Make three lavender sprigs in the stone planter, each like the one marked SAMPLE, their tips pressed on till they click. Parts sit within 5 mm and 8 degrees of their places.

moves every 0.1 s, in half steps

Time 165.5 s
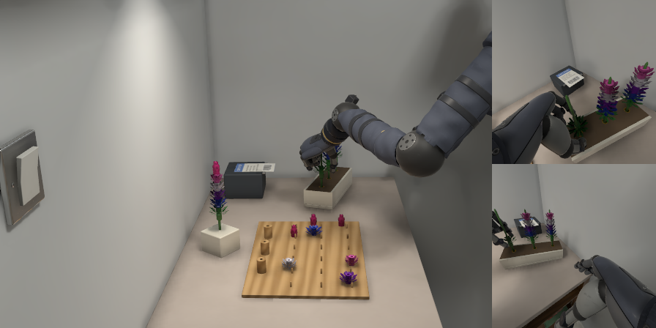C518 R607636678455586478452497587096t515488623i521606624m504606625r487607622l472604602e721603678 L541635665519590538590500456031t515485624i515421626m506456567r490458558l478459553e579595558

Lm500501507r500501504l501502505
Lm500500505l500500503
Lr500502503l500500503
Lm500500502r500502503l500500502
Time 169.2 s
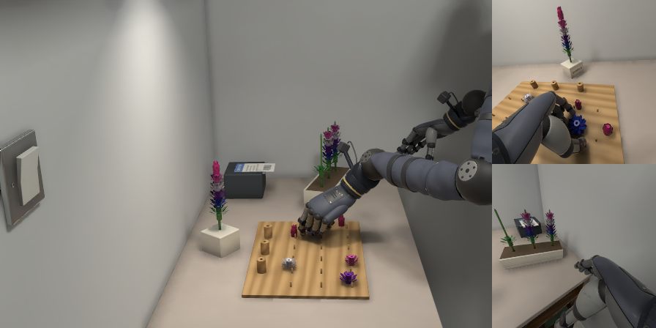C518 R607636678455586478452497587096t515488623i521606624m504606625r487607622l472604602e721603678 L531656610482591538590500543030t515485624i515422626m506457574r490460566l478461560e601601532

hold
Lt500492500i500505500
Lt500490500
Lt500496500i500505500
Lt500497500i500506500
Li500505499
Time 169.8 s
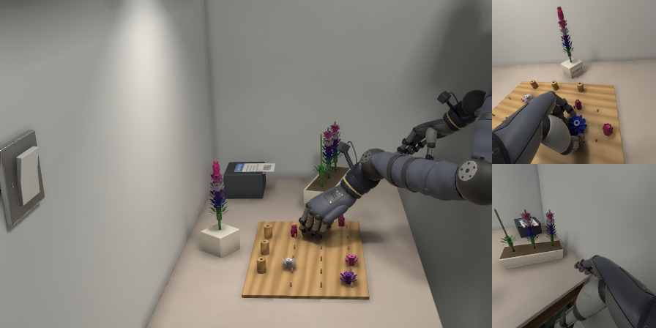C518 R607636678455586478452497587096t515488623i521606624m504606625r487607622l472604602e721603678 L531656610482591538590500543022t515478624i515426626m506457574r490460566l478461560e601601532

Lt501493498i501507498m500500498r500499498l501499498
Lt501488497i501510497m500500497r500500497
Li501510498m500500497r500500497l501499497
Lm500500497r500500497
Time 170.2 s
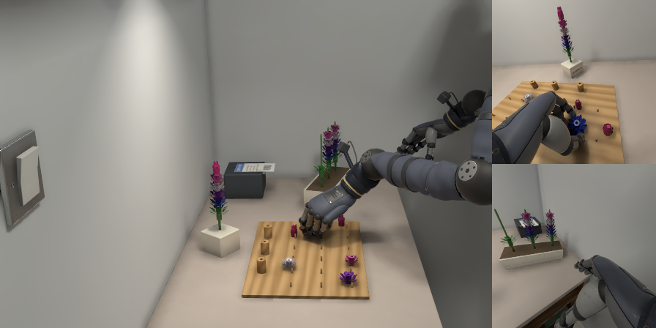C518 R607636678455586478452497587096t515488623i521606624m504606625r487607622l472604602e721603678 L531656610482591538590500543020t515477624i515428625m506457571r490460563l479460557e601601532

Lm500500497r500500497l500500498
Li501511498m500500497r500500497l500500498
hold
Lm500500497r500499497l500499498
L500486502e491494498
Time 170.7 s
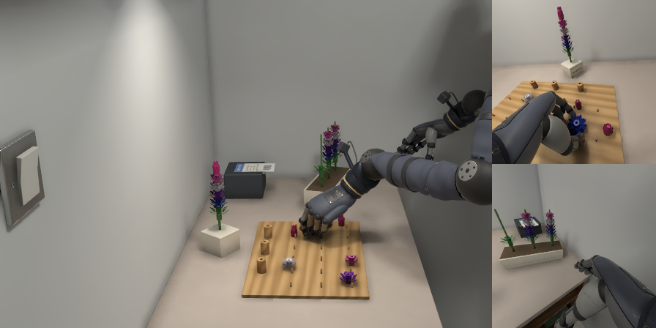C518 R607636678455586478452497587096t515488623i521606624m504606625r487607622l472604602e721603678 L531656610482591538590500543020t515477624i515428625m506457567r490460559l478460554e601601532

L501462504m500500497r500499497l500499498e486490493
L502440518500506500500e481488496
L508426543500520500500m500499498r500499498l500499498e472486502
L510420563500532500500e463482510
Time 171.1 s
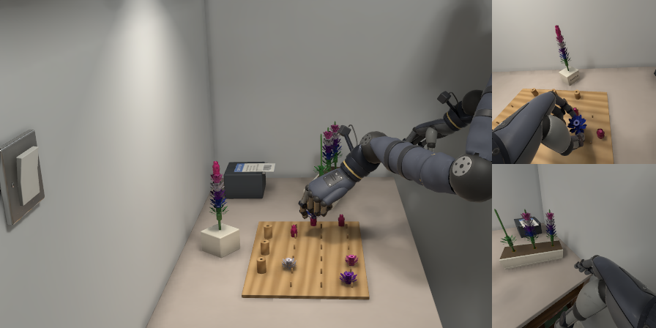C518 R607636678455586478452497587096t515488623i521606624m504606625r487607622l472604602e721603678 L531644615484591539593501537020t515477624i515428625m507456564r490459557l478458552e596598531

L512422571500536498500e459484517
L510424574500536498500t500490498m500499499r499499500e455484526
L511424575500534500500e454484533
L513426575500534500500e455482537
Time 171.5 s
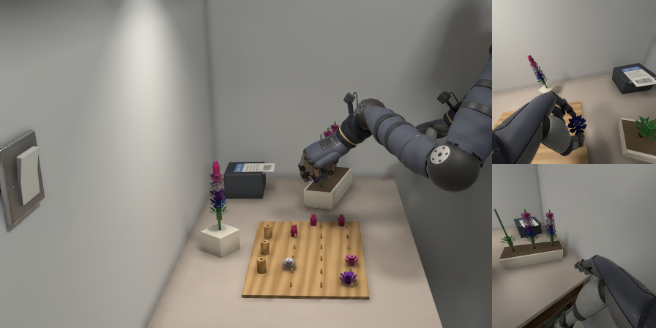C518 R607636678455586478452497587096t515488623i521606624m504606625r487607622l472604602e721603678 L534627631495591542599500511021t515477624i515428625m506455562r490458556l478458551e587595537

L513428575500536500500e453480539
L513432575502538500500
L510436574502536500500
L510436572500536500500
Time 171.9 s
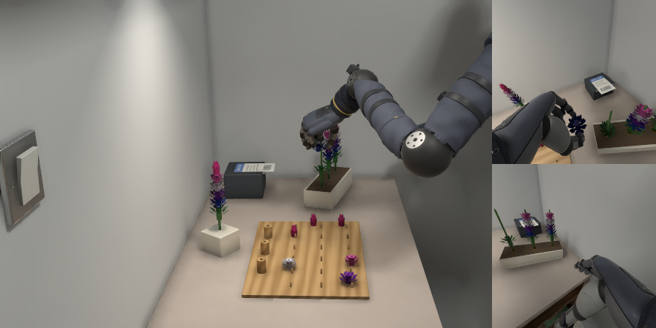C518 R607636678455586478452497587096t515488623i521606624m504606625r487607622l472604602e721603678 L537614645505591542599500487021t515477624i515428625m506455562r489457556l478458551e577590547

L512436573500536500500
L511450569502534500500
L509476557502528500500
L505502540500518500500
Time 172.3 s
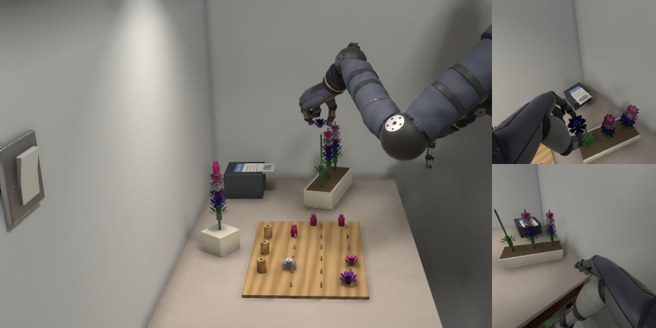C518 R607636679455586478452497587096t515488623i521606624m504606625r487607622l472604602e721603678 L540602662517591539591500460021t515477624i515428625m506455562r489457556l478458551e570586558

L502518518500508500500
L501520504
L502512498
hold
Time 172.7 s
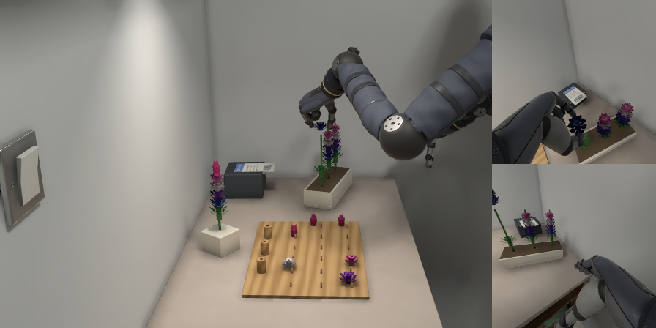C518 R607636678455586478452497587096t515488623i521606624m504606625r487607622l472604602e721603678 L541605664518591538590500456021t515477624i515428625m506455562r489457556l478458551e570586559

L500500500
hold
L500502500
L500508500
L500514500
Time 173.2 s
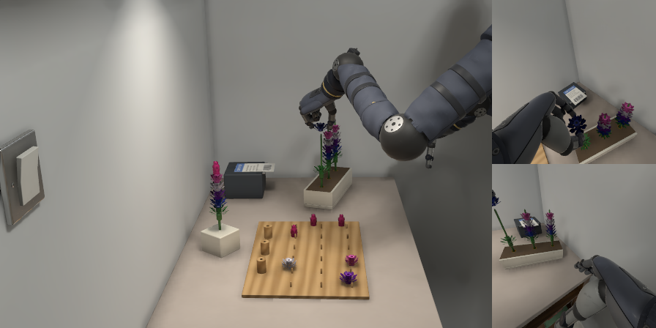C518 R607636678455586478452497587096t515488623i521606624m504606625r487607622l472604602e721603678 L541606664518591538590500456021t515477624i515428625m506455562r489457556l478458551e570587559

L500518500
L502522500e503502495
L502522500
L500526500
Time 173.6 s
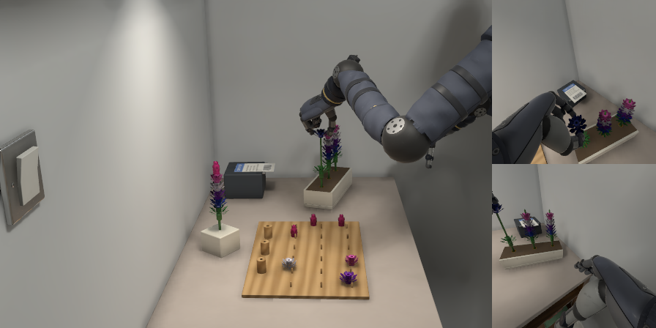C518 R607636679455586478452497587096t515488623i521606624m504606625r487607622l472604602e721603678 L541610664518591538590500456021t515477624i515428625m506455562r489457556l478458551e571588558

L500534500
L500542500
L500548500
L500550500
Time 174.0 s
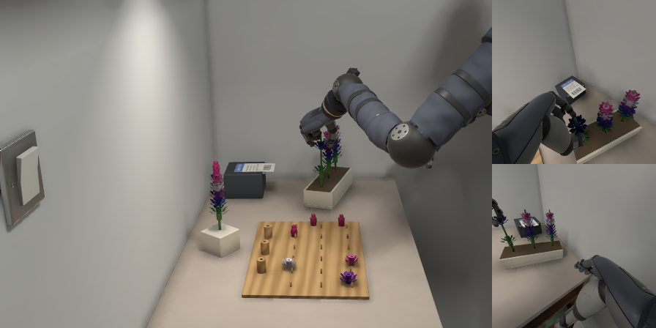C518 R607636678455586478452497587096t515488623i521606624m504606625r487607622l472604602e721603678 L541619664518591538590500456021t515477624i515428625m506455562r489457556l478458551e574591558

L500548500
L500542500
L500536500
L500526500t500495499i501506499
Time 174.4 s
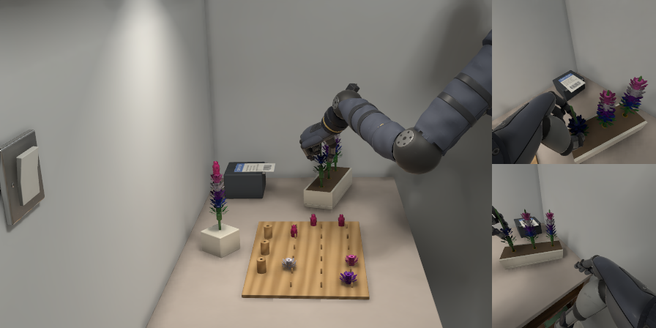C518 R607636678455586478452497587096t515488623i521606624m504606625r487607622l472604602e721603678 L541629664518591538590500456021t515477624i515428625m506455562r489457556l478458551e577594558

Lt500501500i500501500
Lt500501500i500498500
Lt500502500i500497500
hold
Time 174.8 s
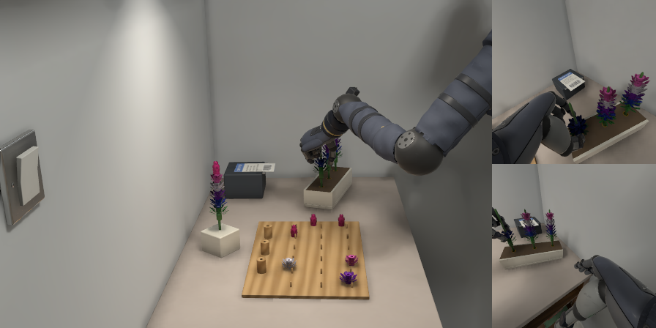C518 R607636678455586478452497587096t515488623i521606624m504606625r487607622l472604602e721603678 L541630664518591538590500456024t515479624i515426625m506455562r489457556l478458551e578594558

hold
Lt500502500m500501505r500501504l500500502
Lt500502500i500499500m500501506l501502505
Lm500500506r501503504l501504504
